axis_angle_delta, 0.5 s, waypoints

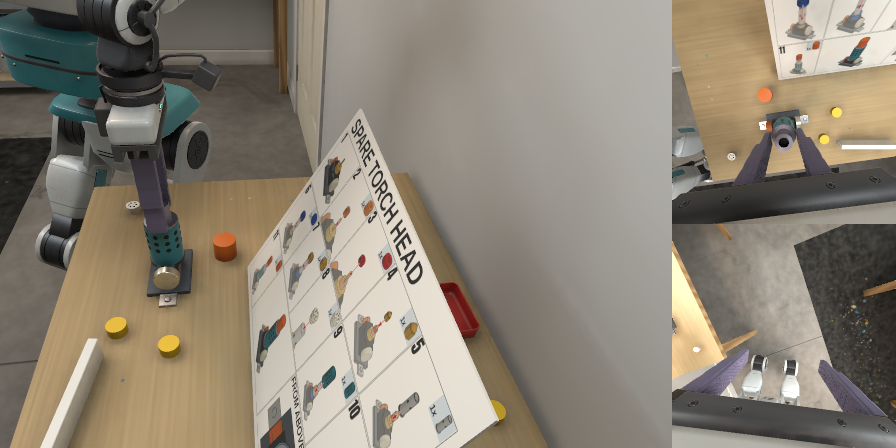R 439 -30 279, 0 0 -100, 0 -100 0, 128. L 438 458 118, 0 0 -100, 88 48 0, 45. Base. Camera 880 829 547, -75 -21 -63, -32 95 6

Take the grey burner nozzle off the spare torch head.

left position: 0.0 0.0 0.7; gripper: 0.0
base: 0.0 0.0 0.0
